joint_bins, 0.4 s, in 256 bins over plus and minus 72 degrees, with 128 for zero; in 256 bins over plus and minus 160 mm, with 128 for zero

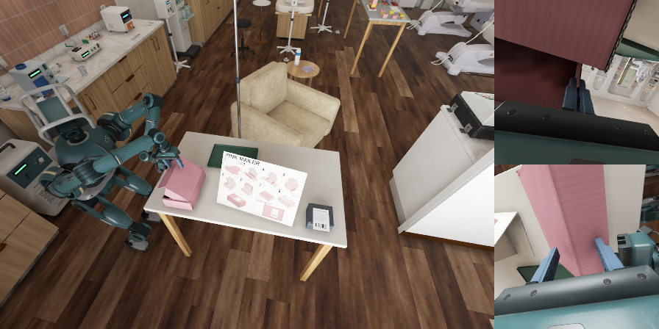R joints 125 3 -110 73 -61 81 -28, 501 33 1022, 19 -1 -98, -98 -2 -19, 64. L joints 124 13 -137 130 -156 93 145, 500 101 967, 99 8 -15, -10 99 -8, 2. Torso joints 288. Base. Camera 1034 -628 1929, -14 63 -76, 98 21 0

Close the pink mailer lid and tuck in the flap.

127 127 131 121 134 136 124 146 128 128 128 128 128 128 128 0 128 128 128 128
